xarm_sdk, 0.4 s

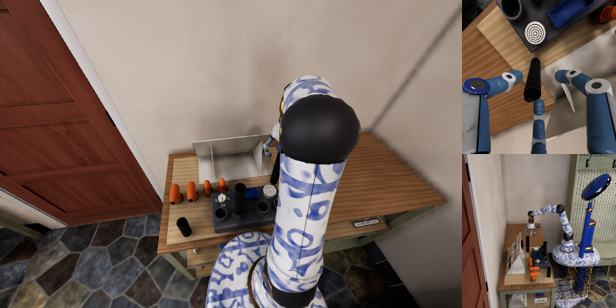R 457 -129 279, -1 0 -100, 89 45 -1, 53, tips 0 -34 146, 29 17 147, -30 17 147. Base. Camera 19 138 779, 68 -11 -73, -16 -99 0
arm.set_servo_cartesian([456.7, -129.4, 279.1, -179.6, -0.3, 116.8])
arm.set_gripper_position(315)
arm.move_thumb(0.0, -34.4, 146.4)
arm.move_index(29.4, 17.3, 146.7)
arm.move_middle(-29.9, 17.1, 146.9)
base.move(0.0, 0.0, 0.0)

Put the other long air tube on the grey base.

arm.set_servo_cartesian([489.8, -165.6, 260.5, -180.0, 0.3, 101.7])
arm.set_gripper_position(316)
arm.move_thumb(0.0, -34.5, 146.3)
arm.move_index(29.1, 16.9, 146.6)
arm.move_middle(-30.0, 17.2, 146.9)
